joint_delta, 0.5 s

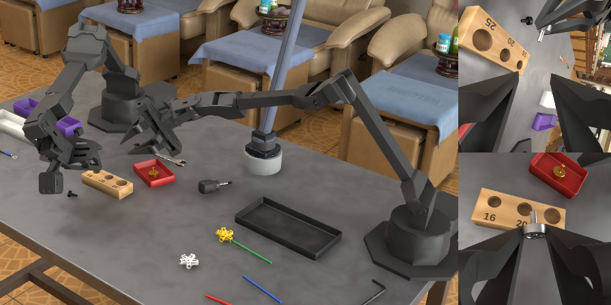R joints 30 46 57 23 114 10, 394 -189 79, -68 2 -73, -27 92 27, 19. L joints 75 41 67 -51 28 -28, 308 -167 114, 55 -63 -55, 35 -42 84, 30. Camera 1241 920 869, -68 -56 -47, -65 76 4

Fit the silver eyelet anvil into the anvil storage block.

R466514526580543599497 L486567415425509440500
